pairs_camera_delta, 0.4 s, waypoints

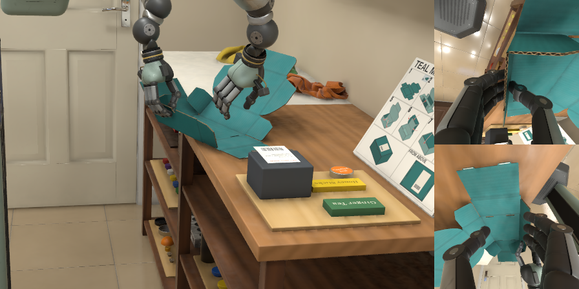R 48 -100 1841, -26 73 63, -83 17 -53, 59, tips 0 -39 145, 23 38 147, 0 38 146, -23 38 146. L -143 -95 2008, 24 96 16, 81 -29 51, 0, tips 0 10 143, 23 -5 145, 0 -5 145, -23 -6 145. Base. Camera 1489, 5 -95 -32

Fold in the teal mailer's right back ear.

R: position x=+74 y=+33 z=+40 rotation rx=+5.4 ry=-1.4 rz=+4.3 grip=+1 thumb thumb_x=+0 thumb_y=+0 thumb_z=+0 index index_x=+0 index_y=+0 index_z=+0 middle middle_x=+0 middle_y=+0 middle_z=+0 ring ring_x=+0 ring_y=+0 ring_z=+0 | L: rotation rx=-0.1 ry=-0.1 rz=+0.1 thumb thumb_x=+0 thumb_y=-20 thumb_z=-11 index index_x=+0 index_y=+10 index_z=-5 middle middle_x=+0 middle_y=+10 middle_z=-5 ring ring_x=+0 ring_y=+13 ring_z=-6 | base forward=+1 left=+0 turn_left=-0.1
